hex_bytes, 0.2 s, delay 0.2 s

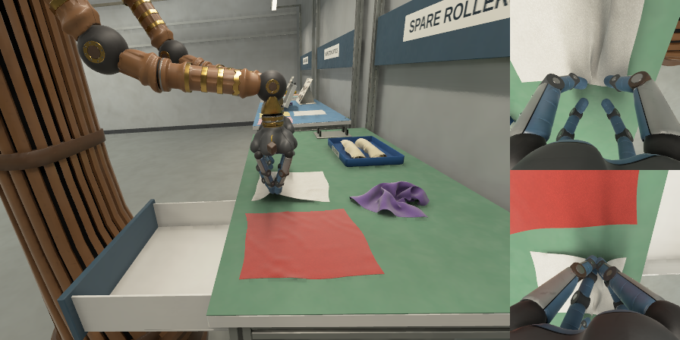R 39 317 709, 0 100 -4, -63 3 77, 6, tips 0 -6 182, 6 7 182, 2 20 174, -8 5 183. L 65 323 955, 1 100 5, -78 4 -63, 49, tips 0 37 180, 32 -1 179, 1 -32 178, -34 -1 180. Base. Camera 1186, -2 34 94, 100 7 0

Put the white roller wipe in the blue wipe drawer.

800800800800800800FFF8008008008008008008008008008008008007F97F4816800800800AAA80080080080080080080180780C80C80C7F8800800800
